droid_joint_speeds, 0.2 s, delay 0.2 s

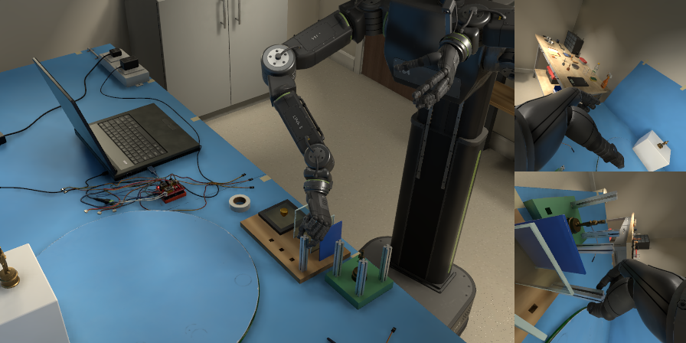R joints 73 26 -108 89 14 -33 25, 591 -29 119, 61 -19 -77, 30 95 0, 14, tips 13 20 104, 13 57 106, 6 36 62, -8 33 56, -18 33 50. L joints -37 128 66 135 55 -72 172, 502 130 572, 71 -61 -36, -61 -78 12, 81, tips 13 10 103, 18 -89 104, 3 -89 105, -11 -90 102, -24 -88 86. Torso joints 782. Base. Camera 1505 604 1142, -61 -53 -59, -65 76 0

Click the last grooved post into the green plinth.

[0.00, 0.00, 0.00, 0.00, 0.00, 0.00, 0.00, 0.97, 0.001, 0.016, 0.000, 0.005, -0.022, 0.000, 0.000, 0.000, 0.000, 0.000, 0.000, 0.000, 0.000, 0.000, 0.000, 0.00, 0.00, 0.00, 0.00, 0.00, 0.00, 0.00, 0.00, 0.000, 0.000, 0.000, 0.000, 0.000, 0.000, 0.000, 0.000, 0.000, 0.000, 0.000, 0.000, 0.000, 0.000, 0.000, 0.000, 0.000, 0.000, 0.00]
